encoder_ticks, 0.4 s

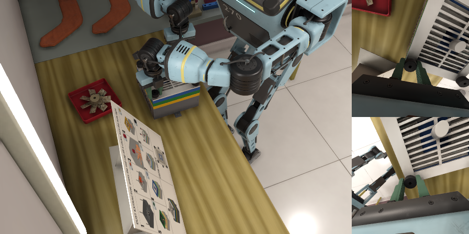R joints 106 36 -87 135 84 -94 33, 326 -114 140, 0 0 -100, 91 -41 0, 30. L joints 115 7 -94 75 91 -86 -33, 532 -15 139, 0 0 -100, -98 20 0, 30. Torso joints 422. Base. Camera 1068 720 1240, -39 -44 -81, -76 65 0
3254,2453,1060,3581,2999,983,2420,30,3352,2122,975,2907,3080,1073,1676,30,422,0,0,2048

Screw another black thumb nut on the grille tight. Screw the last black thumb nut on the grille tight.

3235,2449,1080,3582,2990,963,3032,0,3351,2129,976,2910,3082,1080,1061,0,423,0,0,2048
